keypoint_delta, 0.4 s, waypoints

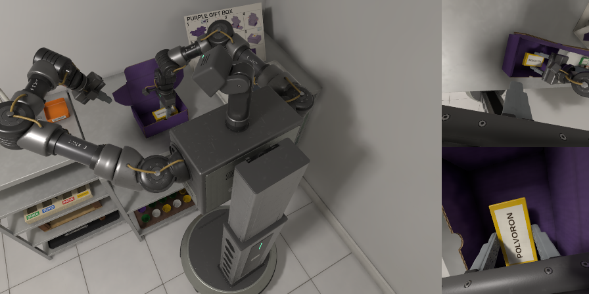R -233 1044 931, -12 99 -7, -51 0 86, 54. L -417 847 812, 42 87 26, 73 -50 46, 0. Base. Camera 1091, 2 82 57, 100 -3 0

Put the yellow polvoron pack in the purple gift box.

R499527499506500490494500510 L500500499
